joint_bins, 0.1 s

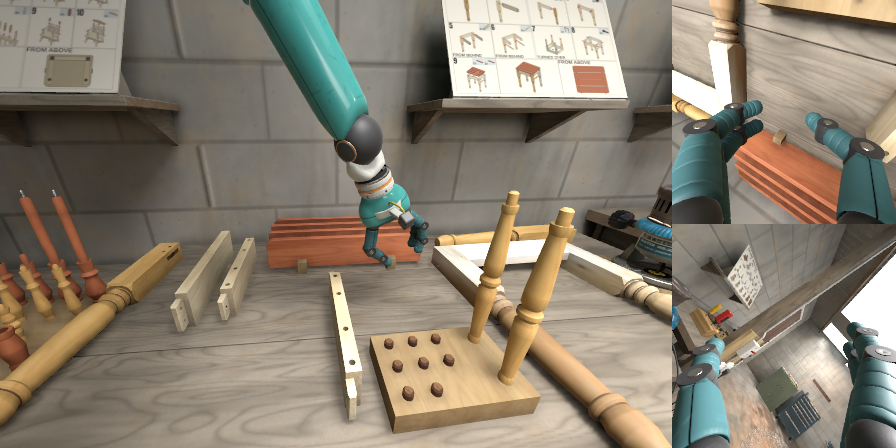R joints 12 48 -2 127 -44 -34 109, 533 -356 1110, 94 -6 35, -34 -44 83, 126, tips 0 -75 146, 12 74 147, -12 74 147. L joints 117 57 -146 97 67 -10 56, 566 281 818, 43 -14 -89, -78 45 -44, 46, tips 0 32 146, 12 -31 147, -12 -30 147. Torso joints 464. Base. Head 45 22. Camera 173 66 1049, 65 66 -37, 71 -71 0

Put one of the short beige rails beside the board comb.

128 127 128 127 127 128 128 255 128 128 128 128 128 128 128 128 128 127 127 129 128 147 124 108 93 128 128 128 128 128 128 128 128 128 129 128 128 128 128 128
